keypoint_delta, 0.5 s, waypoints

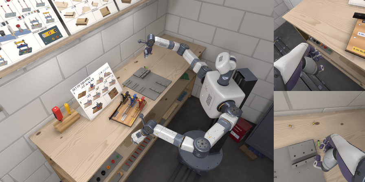R 78 1090 1574, -8 90 -42, -13 41 90, 12, tips 17 28 106, 18 66 108, 7 43 74, -10 40 66, -21 39 59. L -3 1225 777, 7 91 41, 89 -24 39, 18, tips 15 -31 124, 21 -64 125, 4 -63 125, -12 -64 122, -27 -66 110. Base. Camera 1253, 0 70 72, 100 1 0

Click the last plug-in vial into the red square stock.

R512545531476517540516508535t500500500i500500500m500500500r500500500l500500500 L500500500503500501495502498t500500500i500499500l500500500
